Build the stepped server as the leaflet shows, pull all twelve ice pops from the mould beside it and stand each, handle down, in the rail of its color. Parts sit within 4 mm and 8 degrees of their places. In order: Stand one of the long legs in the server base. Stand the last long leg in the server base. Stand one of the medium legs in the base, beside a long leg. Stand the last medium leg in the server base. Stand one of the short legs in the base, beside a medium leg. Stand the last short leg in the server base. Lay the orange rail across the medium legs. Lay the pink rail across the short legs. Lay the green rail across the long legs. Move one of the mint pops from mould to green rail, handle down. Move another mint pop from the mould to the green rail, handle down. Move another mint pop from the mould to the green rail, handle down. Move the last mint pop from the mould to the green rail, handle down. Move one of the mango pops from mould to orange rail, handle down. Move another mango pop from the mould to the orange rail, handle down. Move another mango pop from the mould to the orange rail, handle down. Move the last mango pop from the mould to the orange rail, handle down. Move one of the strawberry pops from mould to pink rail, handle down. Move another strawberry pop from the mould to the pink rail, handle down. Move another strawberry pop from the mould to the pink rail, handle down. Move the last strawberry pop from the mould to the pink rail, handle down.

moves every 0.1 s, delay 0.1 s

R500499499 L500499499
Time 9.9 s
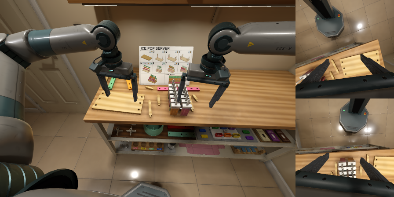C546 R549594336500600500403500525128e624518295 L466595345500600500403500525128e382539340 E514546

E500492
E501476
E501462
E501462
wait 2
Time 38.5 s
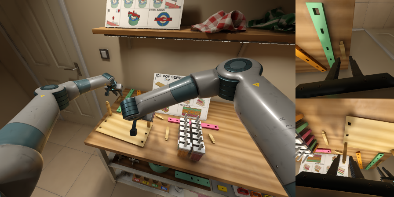C536 R497621367522578558406500535035e561536323 L435645458507585552401500513036e398569345 E514537

L503518495
L502518496
L501514497
L501509498
L501503498
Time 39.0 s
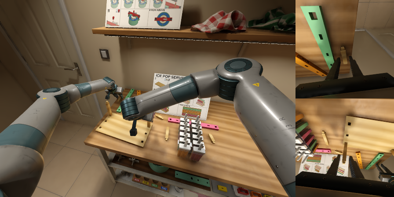C536 R497621367522578558406500535035e561536323 L436652457508585552401500515036e398573345 E514537

hold
hold
L501498498500501500464
hold
hold
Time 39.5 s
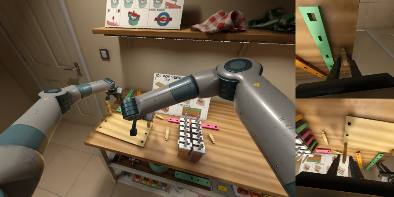C536 R497621367522578558406500535035e561536323 L436653457508585552401500515018e399573345 E514537

hold
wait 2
L500490499
L500482498500499500500
L495473492497497498500
L488473483493494496500
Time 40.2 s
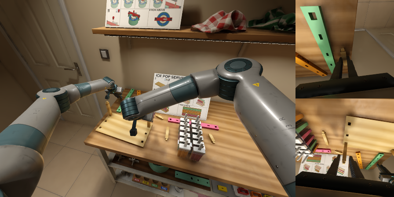C536 R497621367522578558406500535035e561536322 L436650457508585552401500515017e398572345 E514537

L473479467485489491500e480484493
L461487452478484486500
L455494439472480483500
L458496431469478481500
L468496425468477481500
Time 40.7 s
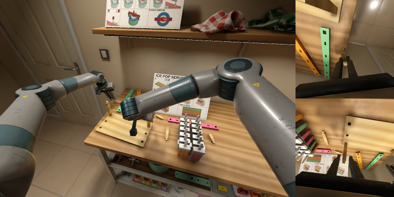C536 R497621367522578558406500535035e561536323 L422644440515594530402518492017e387566340 E514537

L479494420468477481500
L493491415468477481500
L503488413467477480500
L510486418467478480500e473503477
L513484428467478480500
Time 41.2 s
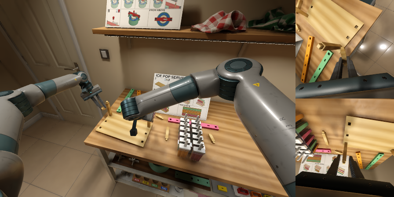C536 R497621367522578558406500535035e561536323 L416641406537593495419529449017e371566329 E514537

L515484445467478480500
L515484460467477480500
L514485477467477481500
L512487489469478482500
L510494496474482485500
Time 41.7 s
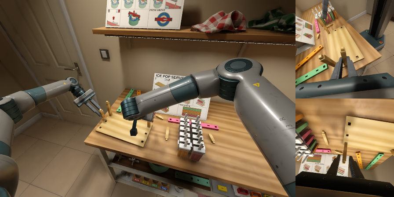C536 R497621367522578558406500535035e561536323 L421635387567569472450514415017e364569323 E514537

L508501498481486488500
L505510498489491493500
L503516498
L501513498
L501507499
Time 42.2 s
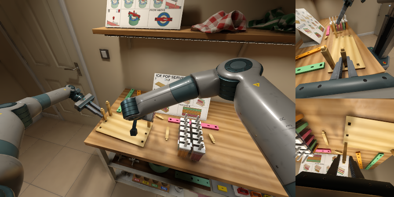C536 R497621367522578558406500535035e561536323 L423638387580553471465500406017e369576325 E514537

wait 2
L501498498
L501498498
L501499498
L501501499500501499500
L501504499
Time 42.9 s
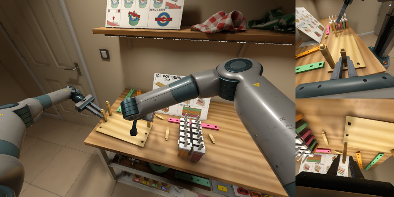C536 R497621367522578558406500535035e561536323 L423639387579553471465500406017e369577325 E514537

L501505499
L501506499
L501505499
L501505498
L501505498
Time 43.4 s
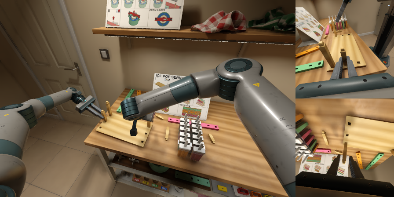C536 R497621367522578558406500535035e561536323 L423642387580552470465500406017e371579326 E514537

L501505498
L501504499
L501502499
hold
hold
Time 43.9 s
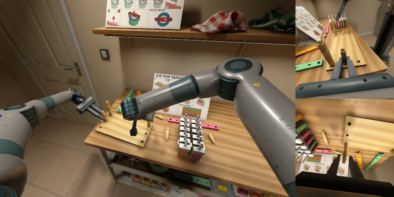C536 R497621367522578558406500535035e561536323 L423644388580552470465500407017e372580327 E514537

R506501497500498504510 L501501499500500501519
R515504494500497508500 L500501499
R533512489502497511500 L500499499
R550520486505500510500 L499496499
R564530487508507502500 L495492500
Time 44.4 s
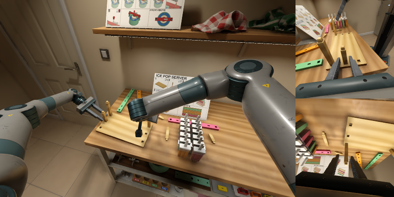C536 R501622365515579559406493533045e571537322 L423644387580552470465500407036e373580327 E514537

R569536492509515492500 L488487502
R561538499506519487500 L478478506
R548536504502517486500 L472469509
R530531504500512490500 L478458507
R516526501 L490453502
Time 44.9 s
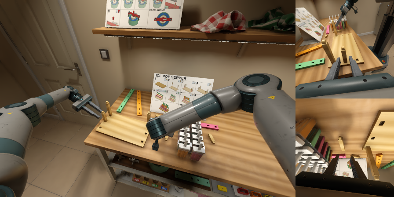C536 R526637363531572563412496548045e580548321 L416638390580552470465500406036e373578329 E514537

R505515499 L499455498
R501506498 L501464497e495482500
L501478498
hold
hold
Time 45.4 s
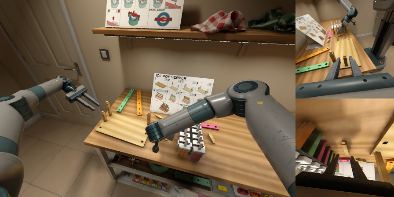C536 R530644364537570560415500553045e578553322 L414622391579553470465500406036e370569328 E514537

hold
hold
hold
hold
R500504499
R500509499
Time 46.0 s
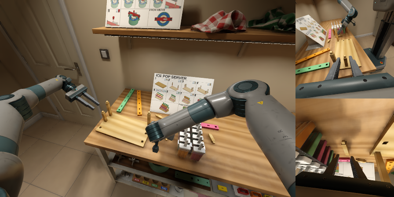C536 R530644364537570560415500553045e578553322 L414621391579553470465500407036e370569328 E514537

R500516499
R500519499499500501500
R500518499
R500514499
R501509498
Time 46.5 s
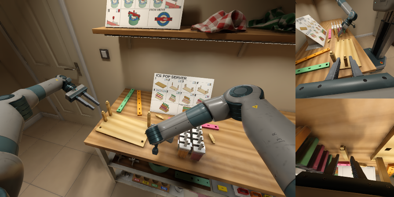C536 R530651364537571560415500553045e578557322 L414621391579553470465500407036e370569328 E514537

hold
hold
hold
R500499499501500500460
R500499499501500500460
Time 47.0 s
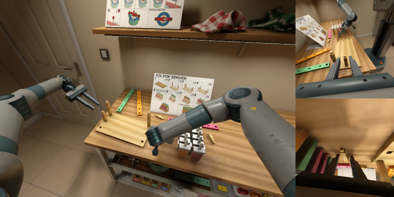C536 R530653364537571560415500553045e577559322 L414621391579553470465500407036e370569328 E514537

R500499499500500500469
hold
hold
hold
R501491499
R501482499
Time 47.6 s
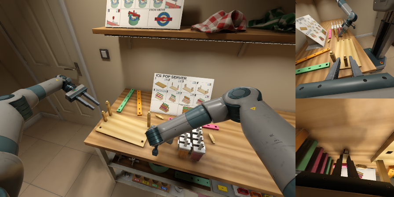C536 R530653364537571560415500553016e577559322 L414621391579553470465500407036e370569328 E514537

R498473498499502504500
R494471497497506509500
R489475496495512517500
R483483495492517525500
R479490494490520530500
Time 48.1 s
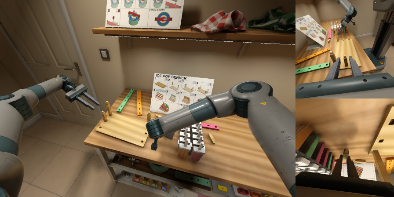C536 R528643363534576555419494558016e581553321 L414621391580552470464500407036e370569328 E514537

R476493494488521533500
R475493495488522534500
R474492495488523535500
R474492495488523535500
R473491495488523535500
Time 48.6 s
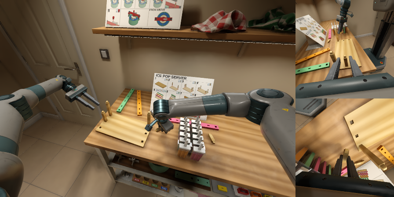C536 R518640362507594534450474582016e594559317 L414621391580553470465500407036e370569328 E514537

R473491496489523535500
R473490497489523535500
R473489497489523535500
R474488498488522535500
R474488498488522534500
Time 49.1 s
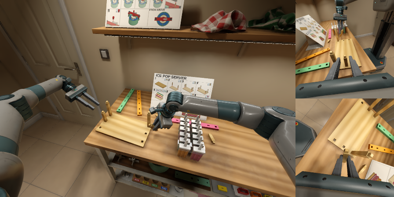C536 R506636360468592522496475597016e605573310 L414621391580553470465500407036e370569328 E514537

R475489498489521533500
R479495499491519528500
R485503499493515522500
R491512499496509514500e503527486
R496517499
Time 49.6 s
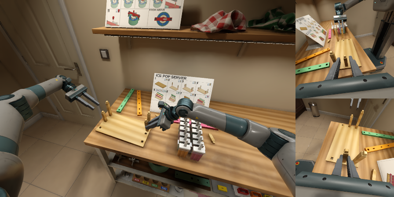C536 R496633360437574524532497595016e612591301 L413621391579553470465500406036e370569328 E514537

R499514499
hold
hold
hold
hold
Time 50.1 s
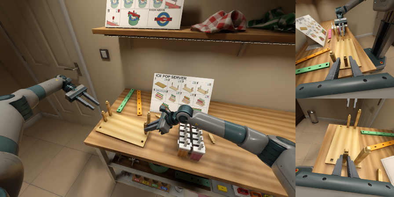C536 R495639361433570525535500594016e612595298 L414621391579553470465500407036e370569328 E514537

hold
R501501499
R500503499
R500505499
R500505499
R501505499
R501505498
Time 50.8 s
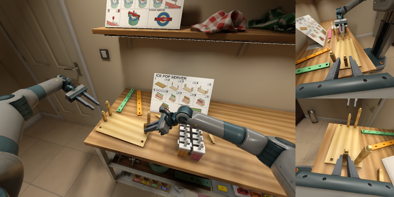C536 R495640361433570525535500594016e612596298 L414621391579553470465500407036e370569328 E514537

R501505498
R501504499
R501504499
hold
hold
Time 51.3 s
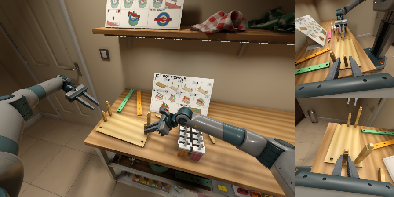C536 R494642361433569525535500594016e612598298 L413621391579553470465500406036e370569328 E514537

hold
R502502499500500499519 L508498495502503500500
L516495491504507501500
R502501498 L532491484507515502500
R502497497 L545488478511522503500
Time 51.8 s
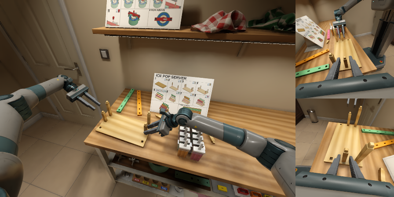C536 R495643361433570525535500594035e612598297 L417621390578554467460502408036e369569327 E514537

R506492496 L560490478515523506500
R511487495 L569495483518520510500
R517478491 L574502495521511515500
R520472485 L575509505523502518500e510484510
R514476474 L574515515525492520500
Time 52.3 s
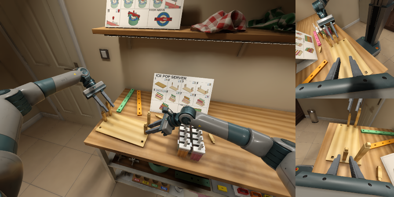C536 R499638359433570525535499594035e615596296 L443620383559572463436514425036e370564329 E514537

R503485462 L573519521526486521500
R492494449 L572520525526484521500
R487497442 L572519525525484522500
R488499448e503510492 L572518523522486523500
R491499462 L573517520519489524500
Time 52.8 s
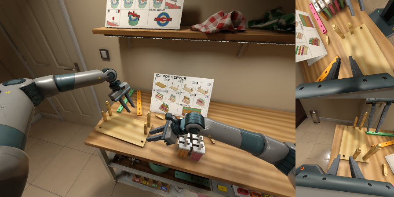C536 R498633341433570526535499594035e621596291 L473628392534594502444523421036e380558337 E514537

R496500479 L572516516514493525500
R498500490 L571516512509496527500
L569515507505499528500
Re500500500 L567515504502501528500e628513515
L557516501500502524500e615523504
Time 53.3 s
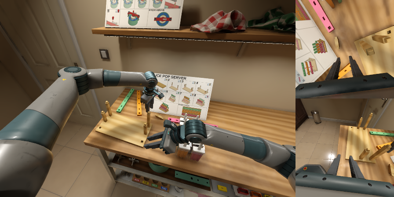C536 R496633333433570525535499594035e620598290 L504636398496598519442514420036e422553354 E514537

L545519498499502519500
L526521498499501512500
L511520499
L501514500
hold
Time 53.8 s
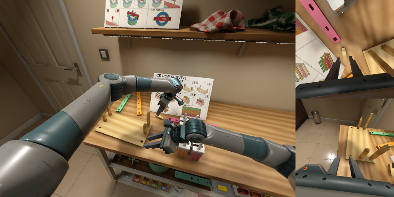C536 R495633333433570525535499594035e620598290 L518644398475595519439499421036e457560353 E514537

hold
hold
hold
hold
L498500499
R498499499
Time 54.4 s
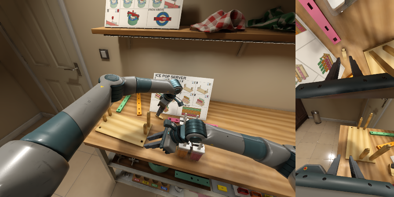C536 R496633334433570525535499594035e620598290 L518645398476595519439500421036e458561353 E514537

L498500499
hold
hold
hold
L499503499501499500500
L499508499
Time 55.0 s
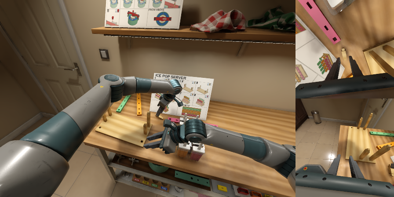C536 R495633334433570525535499594035e620598290 L518645398476595519439500421036e458562353 E514537

L499515499501498500500
L500519499
L500519499
L499515499
L498509499
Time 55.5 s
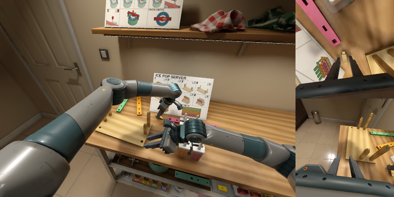C536 R495633334433570525535499594035e620598290 L518652398475595519440500420036e459565353 E514537

hold
hold
hold
L500499499500500500464
hold
hold
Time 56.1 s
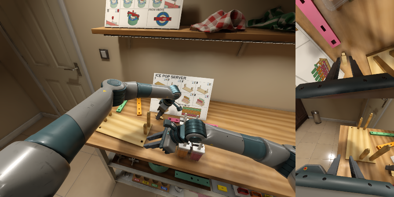C536 R495633334433570525535499594035e620598290 L518654398475595519440501420025e459567353 E514537

hold
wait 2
L499491499
L498483499
L493474498499501498500
L485472496499503495500
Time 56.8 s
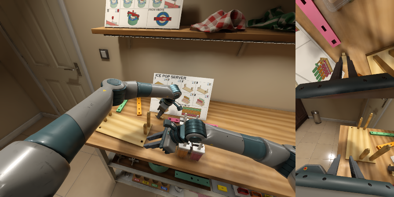C536 R495633333433570525535500594035e620598290 L518652398475595519440501420017e459566353 E514537

L469474492498506489500
L454477490498509484500
L440482486496511479500
L433485484495512477500
L430487480492511476500
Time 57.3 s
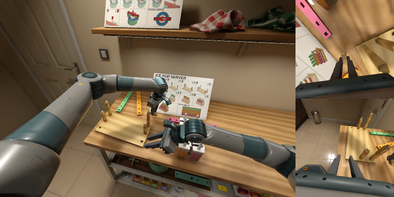C536 R495633333433570525535500594035e620598290 L505642396493598519433509426017e430560355 E514537

L430487476489509475500
L431487472484506475500
L432485468480503476500
L433484465475500477500
L433483463471497478500
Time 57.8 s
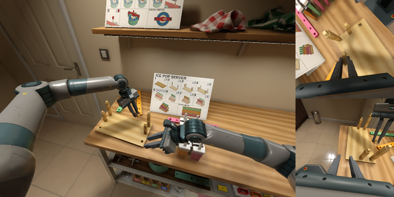C536 R496633334433570525535499594035e621598290 L476636386529596501431522431017e384563340 E514537

L433484462469495477500
L433485464468494476500e463511465
L431489471469492475500
L431494480471489474500
R501500499 L432504492475486473500
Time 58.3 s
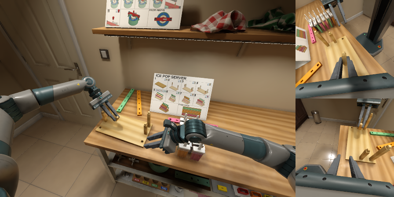C536 R496633334433570525535499594035e621598290 L446630372560572466442510419017e363568322 E514537

L436513503479484474500
L447521508485485478500
L461526508490488484500
L479526505494493491500
L492523501
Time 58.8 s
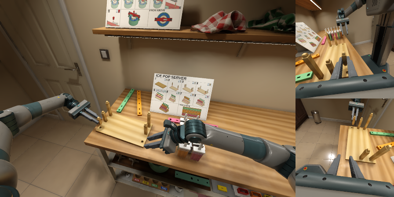C536 R496634334433570525535499594035e621598290 L421636372587535465462501407017e361580316 E514537

L500515499
L502507498500500501500
hold
hold
hold
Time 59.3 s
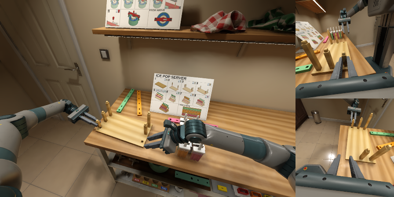C536 R496633334433570525535499594035e621598290 L418643373589531467465500406017e365585318 E514537

hold
hold
hold
L502498499
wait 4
L502499498
L502501499
